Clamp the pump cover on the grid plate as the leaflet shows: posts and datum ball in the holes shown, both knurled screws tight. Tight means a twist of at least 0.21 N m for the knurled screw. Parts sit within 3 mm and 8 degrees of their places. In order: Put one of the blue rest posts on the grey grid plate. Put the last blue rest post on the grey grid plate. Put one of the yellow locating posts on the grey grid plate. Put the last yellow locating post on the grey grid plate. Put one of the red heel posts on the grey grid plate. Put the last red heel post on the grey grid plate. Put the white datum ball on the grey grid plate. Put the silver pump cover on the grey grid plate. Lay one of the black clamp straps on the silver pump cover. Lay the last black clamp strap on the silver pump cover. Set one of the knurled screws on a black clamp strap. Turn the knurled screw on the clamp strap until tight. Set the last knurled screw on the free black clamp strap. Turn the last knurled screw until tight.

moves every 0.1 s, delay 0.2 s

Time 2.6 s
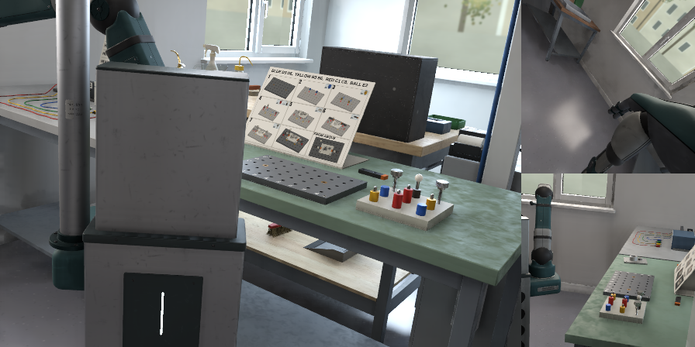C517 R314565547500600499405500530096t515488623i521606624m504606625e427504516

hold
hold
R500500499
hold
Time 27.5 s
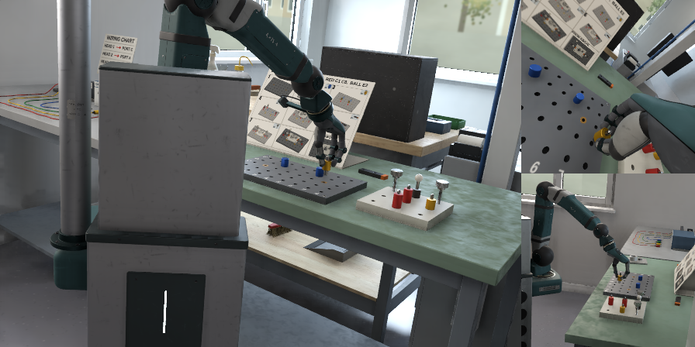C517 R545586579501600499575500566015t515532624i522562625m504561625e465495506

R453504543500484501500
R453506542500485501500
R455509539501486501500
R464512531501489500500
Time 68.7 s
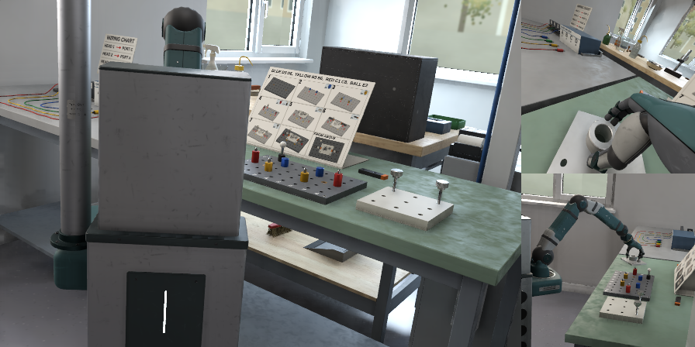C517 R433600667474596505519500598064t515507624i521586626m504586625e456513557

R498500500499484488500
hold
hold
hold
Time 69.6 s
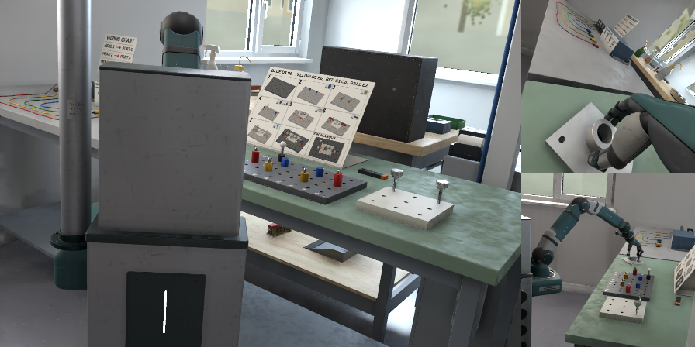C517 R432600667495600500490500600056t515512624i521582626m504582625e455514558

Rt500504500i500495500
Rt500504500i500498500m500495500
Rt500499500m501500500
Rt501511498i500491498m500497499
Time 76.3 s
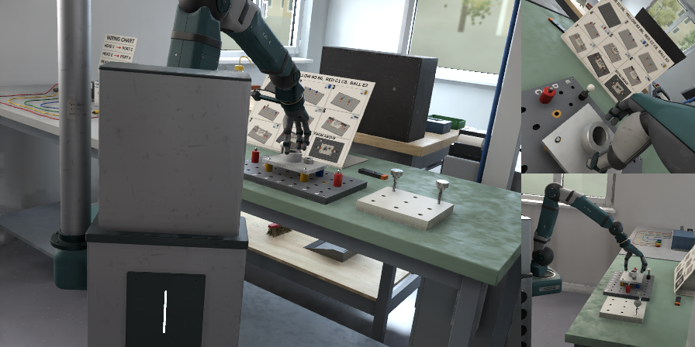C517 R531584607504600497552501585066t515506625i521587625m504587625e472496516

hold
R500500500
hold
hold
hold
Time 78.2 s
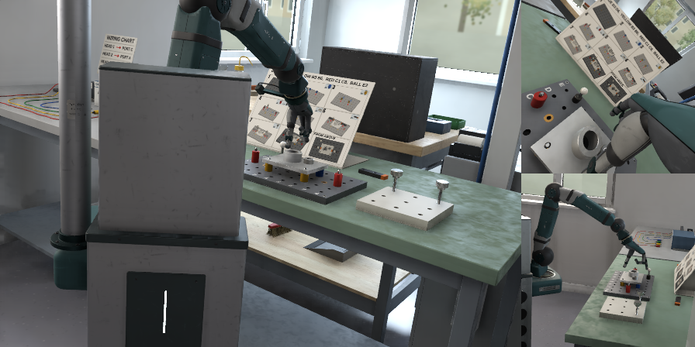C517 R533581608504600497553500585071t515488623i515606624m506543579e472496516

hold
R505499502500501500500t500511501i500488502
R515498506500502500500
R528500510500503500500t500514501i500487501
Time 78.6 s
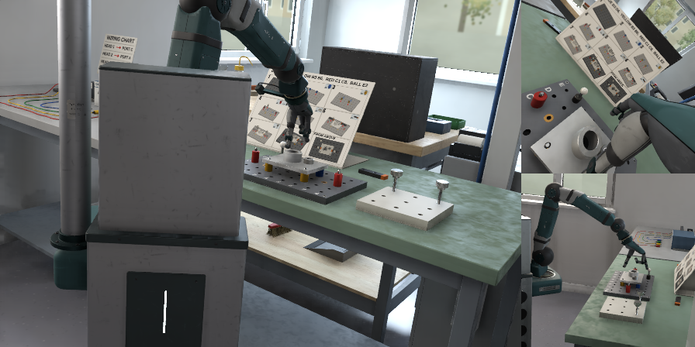C517 R533581608504600497553500585072t515488623i515606624m506543575e472496516

R542504515500504500500t500512500i500489500
R551510517500505499500t500512500i500489500
R555513518500505499500t500512500i500489500
R555515517500505499500t500512500i500489500
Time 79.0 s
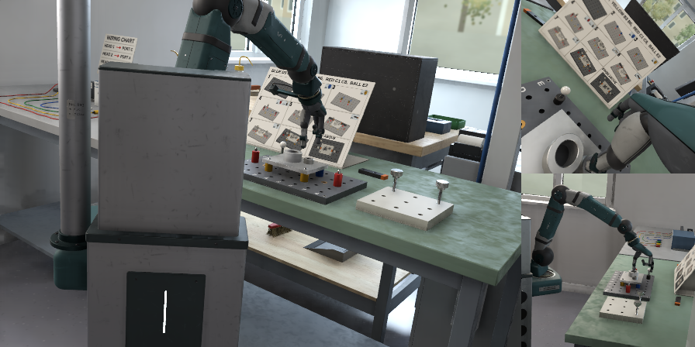C517 R546582613503600497557501582046t515505625i515588626m506543575e478498523

R555515517500505499500t500511500i500489500
R555516518501504499500t500509500i500495500
R554517518501504499500t500502500i500495500
R554518518501503498500t500502500
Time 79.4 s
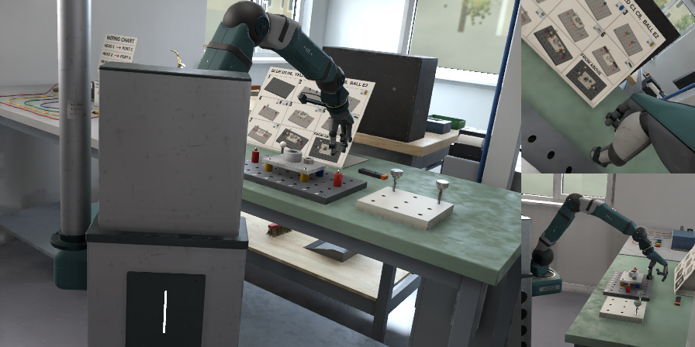C517 R570589623503600496563501577024t515520625i515574626m506543575e496508539

R553519517500503498500i500496499m500500499
R545518514t500507499i500492499m500500498
R533517510501502499500t500501500i500499500m500501500
R519511506
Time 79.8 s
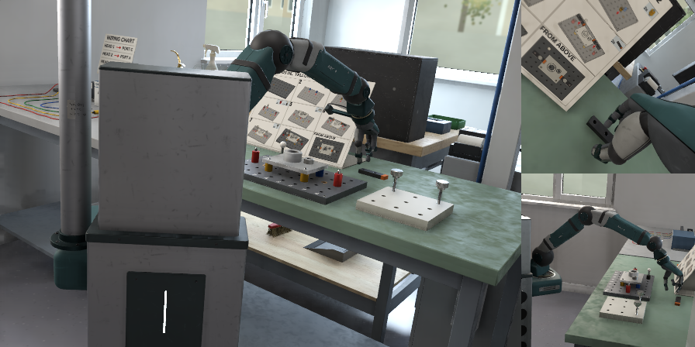C517 R590596630504600495566501575020t515522624i515570625m506543574e510523549

R509505502t500498500
hold
R500500499500500500500
hold
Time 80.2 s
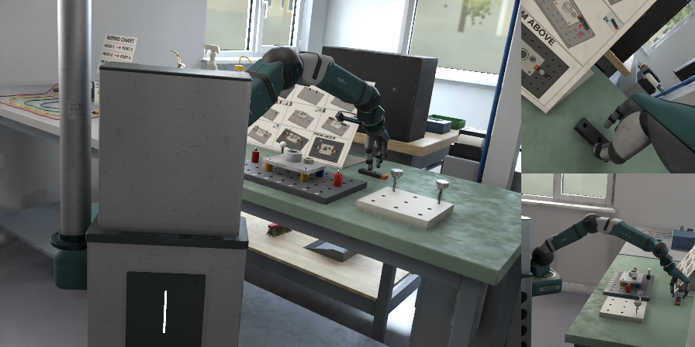C517 R595599632505600496567500574020t515522624i516571626m506544574e513528551

hold
R499505500
R498509500t500505500i499495500
R498511500
R499509500i500494500
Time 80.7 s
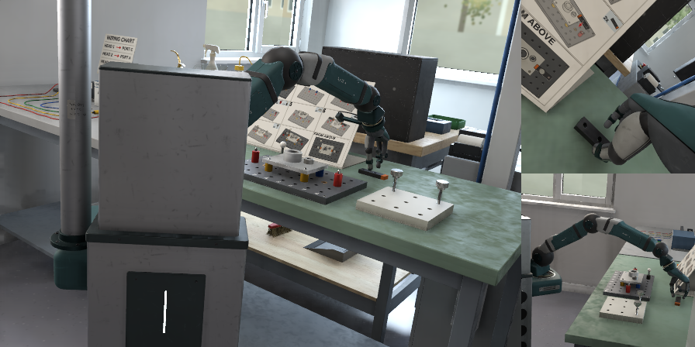C517 R595601632504600496567500574020t515522624i516571626m506544574e513528551

R500507500t500504500i500494500
R500505500t500503500i500498499
Rt500503500i500499499
Rt500501500i501495499
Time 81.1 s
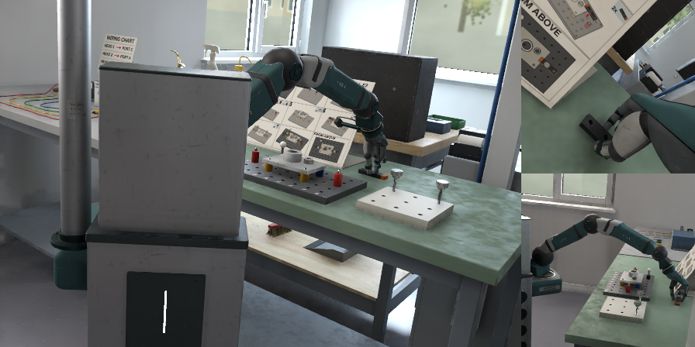C517 R595604632504600496567500574012t515528624i515565626m506544574e514529552

Rt500506498i501490498m500499498
Rt501510497i502485496m500500497
Rt501512497i502486496m500500497
R500500499501502501500m500500497
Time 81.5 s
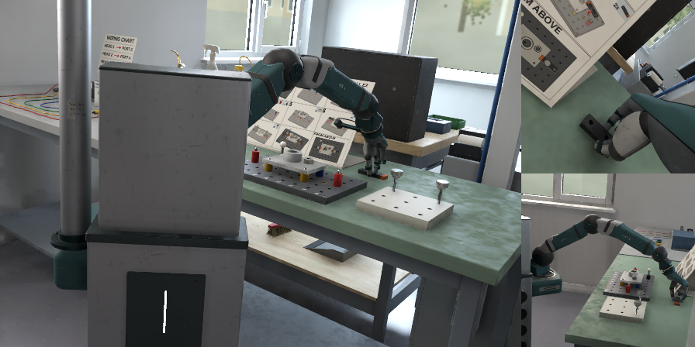C517 R595604632504600496567500574010t515528624i515563625m506544573e514529552

R501500499506510504500t501513497m500500497
R502500498511519508500m500500497
R502500497514524510500m500500497
R501500496515525510500
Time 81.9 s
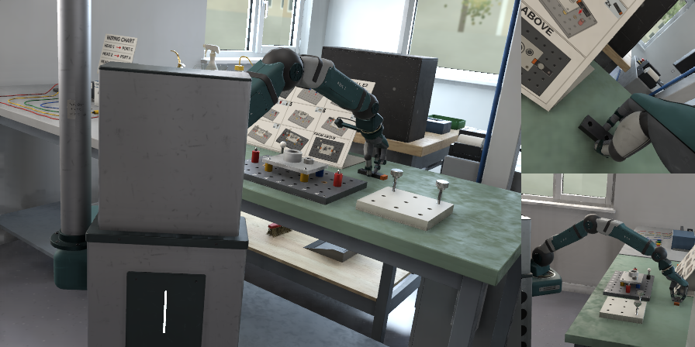C517 R595604632500600501574499568010t514528624i516562625m506544570e514528551

R501500496517525509500t503513496m500500497
R500500496516522507500
R500498498507509503500
R500495501496495499500m500500497
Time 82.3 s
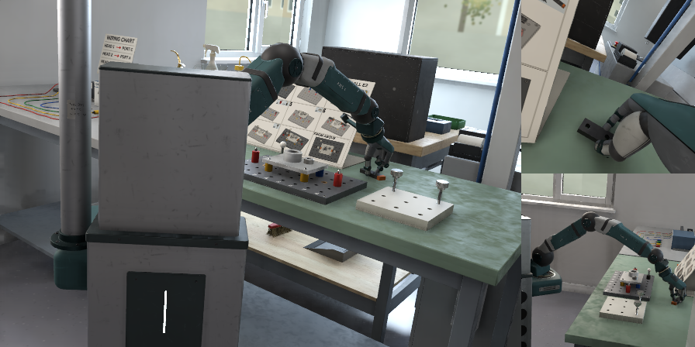C517 R595604631490596524592500538010t514529624i516562625m506544567e513526549

R500490503490487496500
R498484502490486495500
R488477500494490497500
R476473498498494499500
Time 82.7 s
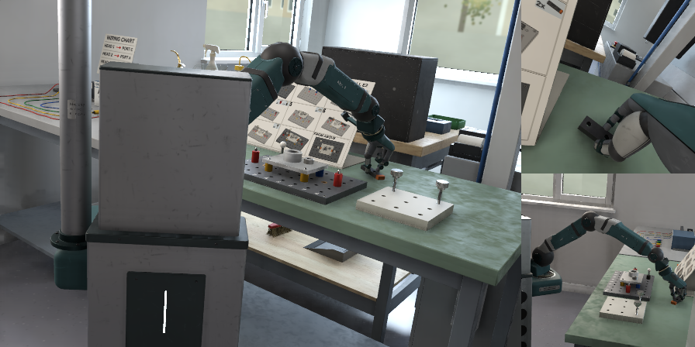C517 R595601631491598518589500546010t516529624i515562625m506544563e513525549

R463473497499496500500
R454476495500495500500
R448481495500495500500
R445483495500494501500
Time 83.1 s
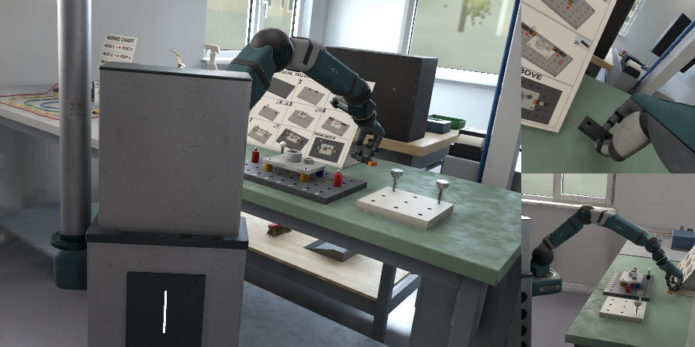C517 R584592630491598515586500552010t516529624i515562625m506544563e507518546

R445485496499494501500
R445486496499493501500
R444486496500493501500
R444486496500493501500
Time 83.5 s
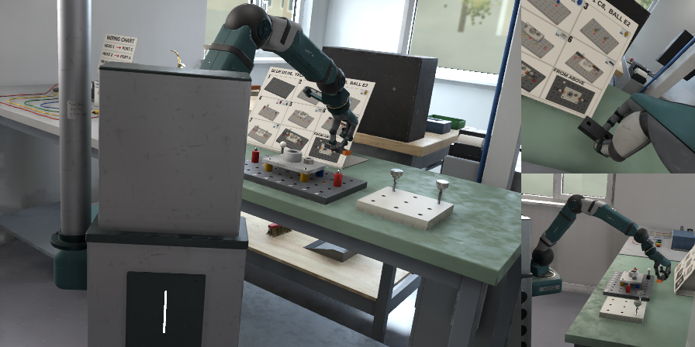C517 R563586627490598514581500559010t516529624i515562625m506544563e493507538

R444486496500492501500
R444488496499491501500
R443490496499491501500
R443494497500491501500
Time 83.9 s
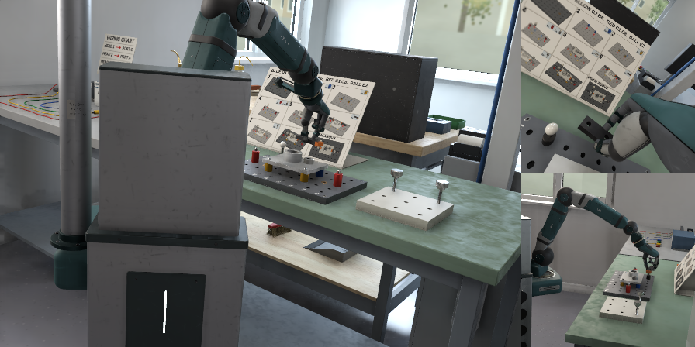C517 R541580624489598513574499567010t516529624i515562625m506544563e481500528

R445502497500491501500
R449511497500491501500
R464518498500493501500
R480519500
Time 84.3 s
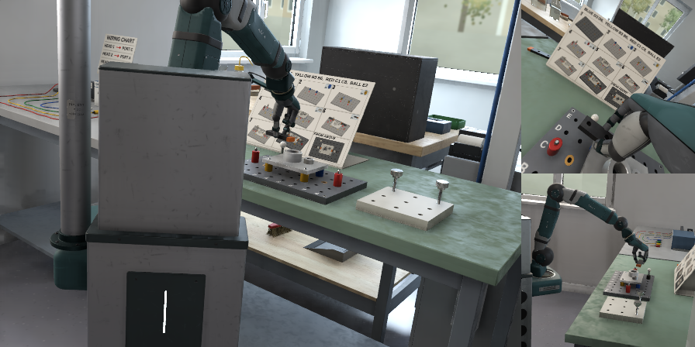C517 R519580621487599512565500576010t516529624i515562625m506544563e472497519

R492513501
hold
R498500500
hold
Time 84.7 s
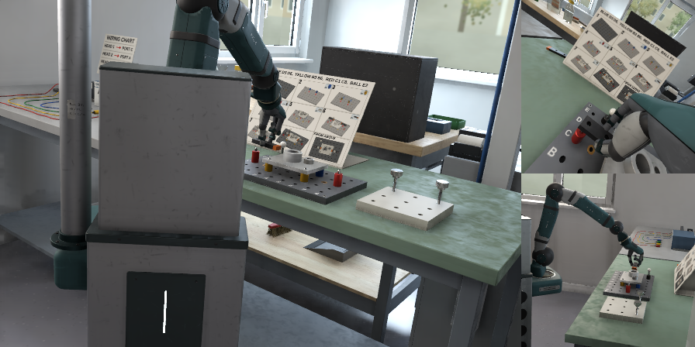C517 R512586620486598511562500578010t516529624i515562625m506544563e470496518

hold
hold
R500503501501499499500
R500506501501498498500
R500508501
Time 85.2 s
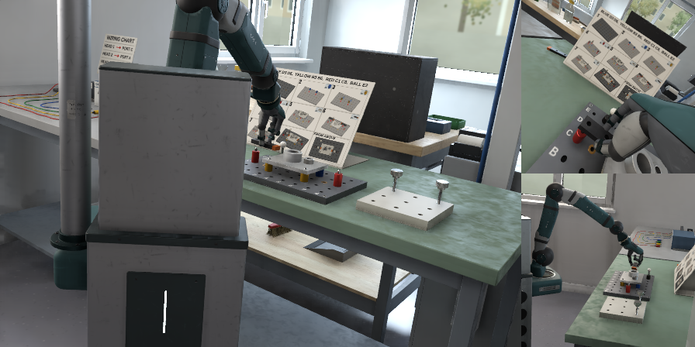C517 R512586621487598511562499579010t516529624i515562625m506544563e470496518

R501506500501500499500
R501505500
R500504499
R500504500
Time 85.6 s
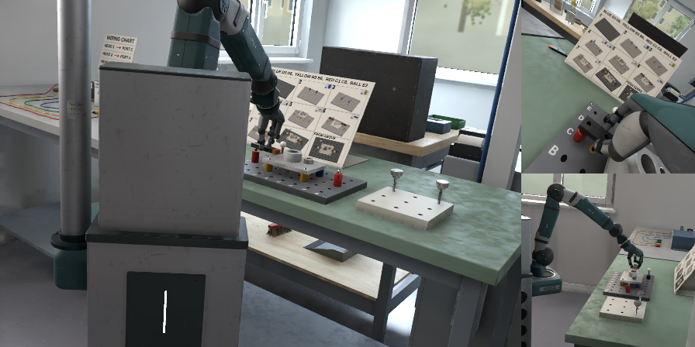C517 R512589621488599512561497579010t516529624i515562625m506544563e471496519

R500505500
hold
hold
hold
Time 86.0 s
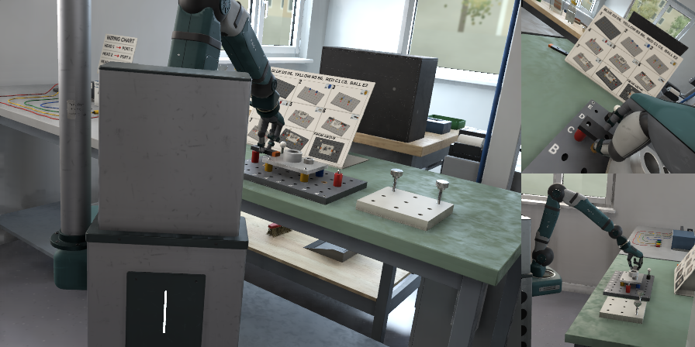C517 R512591621488598512561497579010t516529624i515562625m506544563e471497520

Rt500506498i501494498
R500498500t500499500i500499500
Rt500498500i500502500
R499497501t500496500i500504500
R498490503500500501500t500493500i500509500m500500502
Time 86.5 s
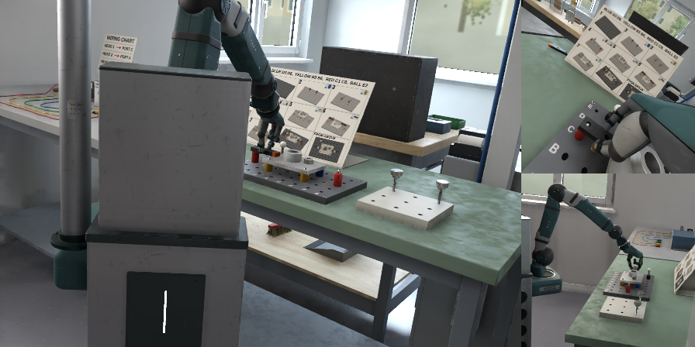C517 R512591621488598512561497579012t516527624i515563626m506544563e471497520

R497482508501501501500t500493500m500497504
R492479522503502503500t500497500m500499508
R487483538505503506500t500496500i500505500m500499507
R483493549505504508500t500486501i500516500m500501506
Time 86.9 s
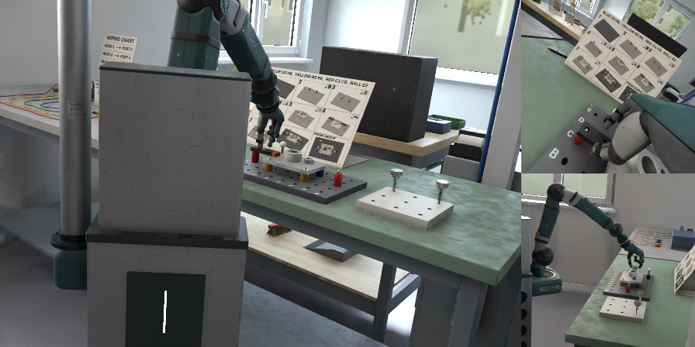C517 R511586623487598514562497579022t516521624i515572626m506542566e471497520

R481501552506504508500t500477501i500523500m500501504
R480505552507505509500t500480500
R480507552507505509500
R481507552507505509500
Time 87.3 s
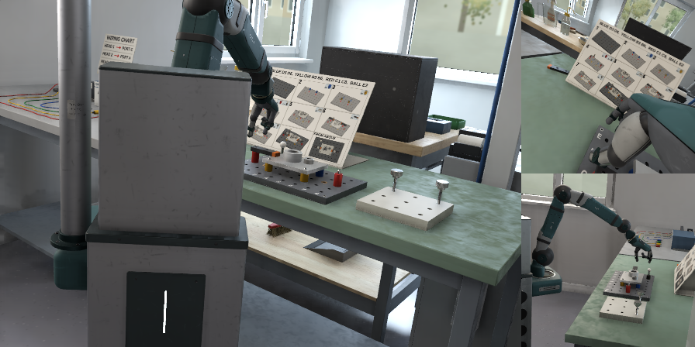C517 R504583642477595521566499575047t515504625i515590626m506543573e473500533

R481508553507506509500
R480507552507506510500
R480507552506506510500
R481507552506506510500
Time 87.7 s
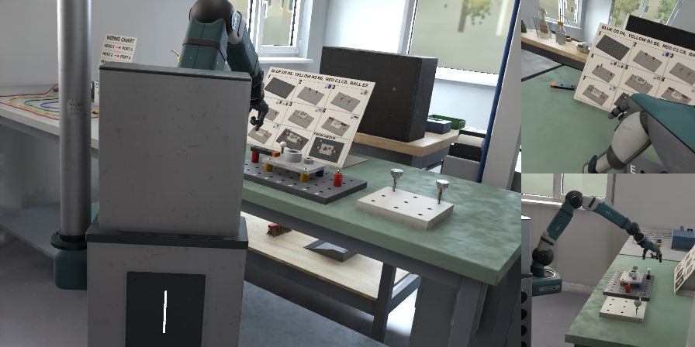C517 R495586664467589531571502570057t516497624i515596626m506543574e474507548

R481508552506507510500
R481508552506507511500
R481507552506507511500
R482508553506507511500
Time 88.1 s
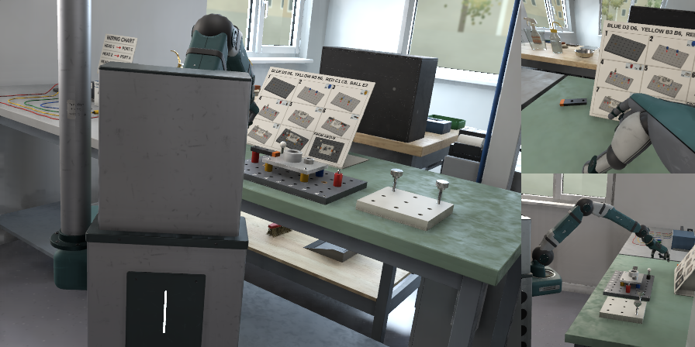C517 R486588685458581540576509564058t515497624i515596626m506543574e474518563

R482508553506507511500
R482509551505507511500
R483510548505506510500
R487512537504505508500
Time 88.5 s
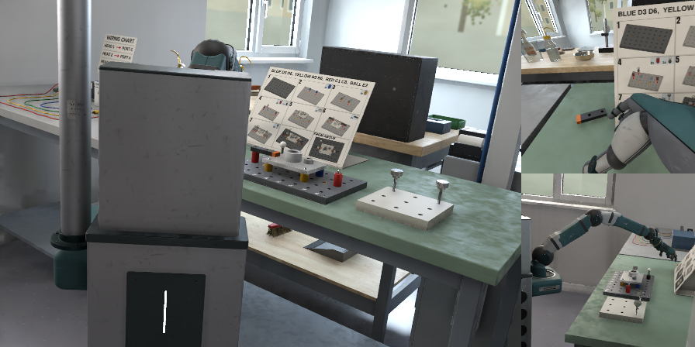C517 R479591704451573548580516558058t516497624i515596626m506543574e472531574

R492513525503503505500
R496508512502502503500
hold
hold
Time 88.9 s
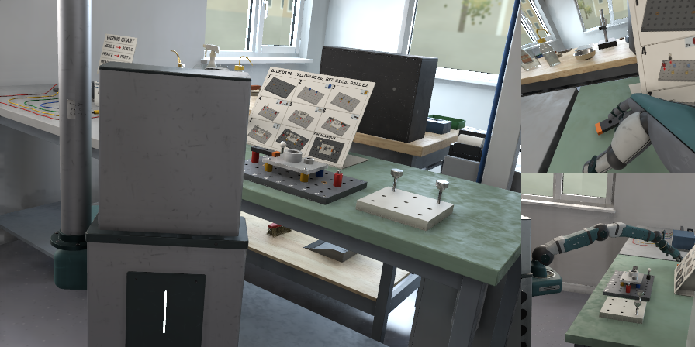C517 R472595719446565554581523553058t516497624i515596626m506543574e471551585

R501499500501500500500
hold
hold
R500500500
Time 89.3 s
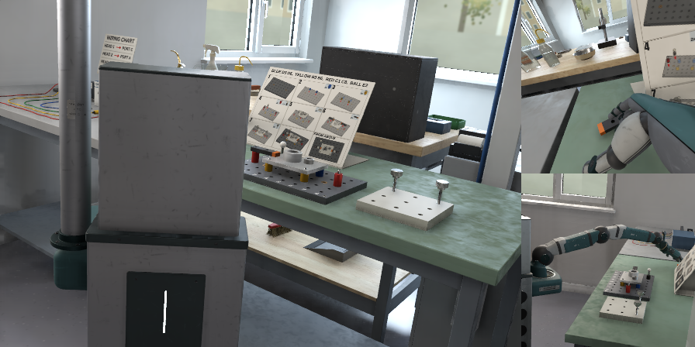C517 R472596720446564555582523553058t516497624i515596626m506543574e471553586

hold
R500504499
R500509498
R500512498
R500512499
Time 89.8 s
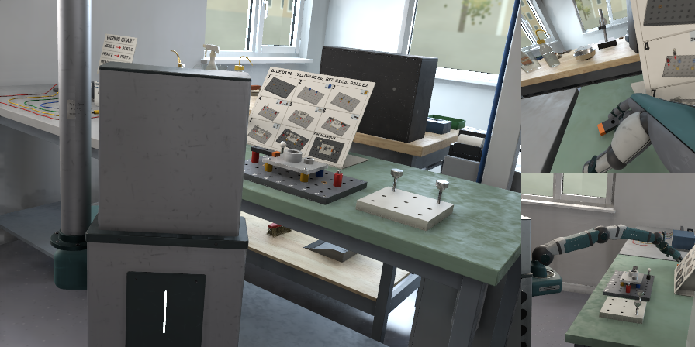C517 R472597720446564555582523553058t516497624i515596626m506543574e471552586

R499508497
R496504492
R493502483
R490501475499499500500i498500500
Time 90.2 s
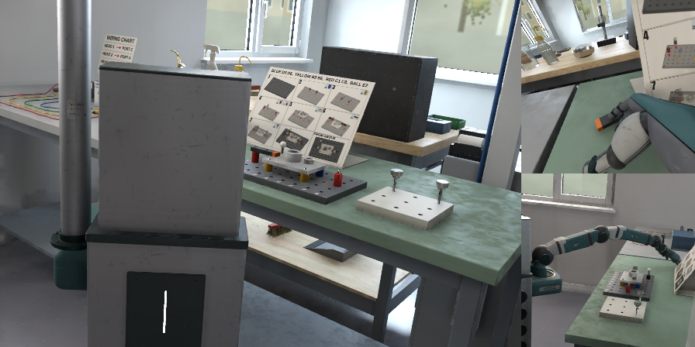C517 R472600720446564555582523553058t516497624i516596626m506543574e470552585

R488501469499499500500
R487501466499499500500
R486502464499499500500i497498500
R485502464499498500500
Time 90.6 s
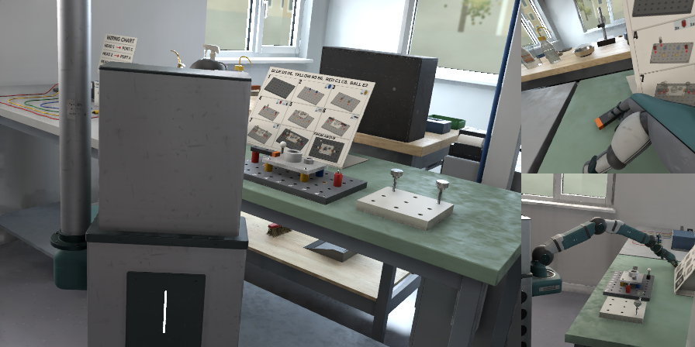C517 R468600709445563555581523554059t515497624i517598625m506543574e469534577

R484502465i497497500
R485502468498498501500
R487502473i497497500
R490502480
